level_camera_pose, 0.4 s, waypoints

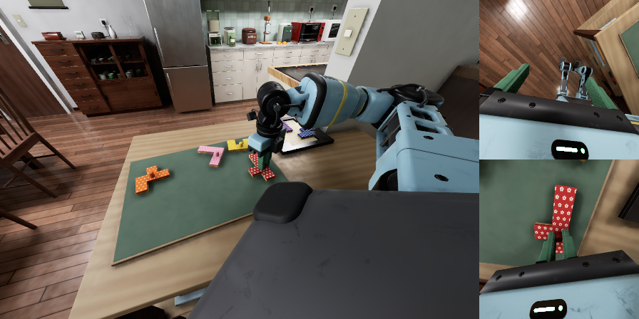R 78 356 374, 0 100 -1, 72 0 69, 14. L -313 105 -165, 0 100 0, 57 0 82, 110. Base. Head -55 42. Camera 392, 0 67 74, 100 0 0
R520589343500600499572500569014 L422526209500600500557500582110 B500500500 E500500

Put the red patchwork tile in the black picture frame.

R520586344500600499573500569000
